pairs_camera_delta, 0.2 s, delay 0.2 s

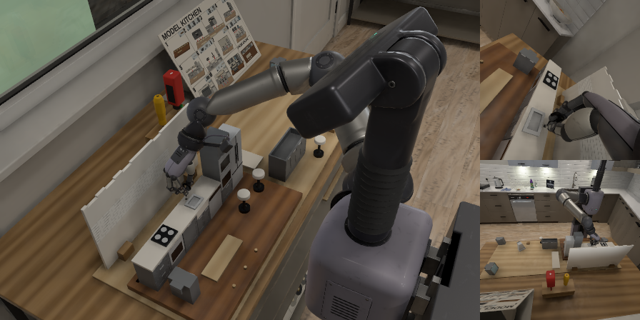R -134 70 1135, 11 71 70, -77 51 -40, 2, tips 13 32 104, 20 44 106, 5 49 105, -8 36 47. Base. Camera 993, -4 -72 -69

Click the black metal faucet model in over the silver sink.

position x=+1 y=+7 z=+10 rotation rx=-2.4 ry=-2.7 rz=+0.0 grip=-2 thumb thumb_x=+1 thumb_y=+10 thumb_z=-3 index index_x=-2 index_y=-4 index_z=-2 middle middle_x=+0 middle_y=-8 middle_z=-4 ring ring_x=+0 ring_y=+0 ring_z=+0
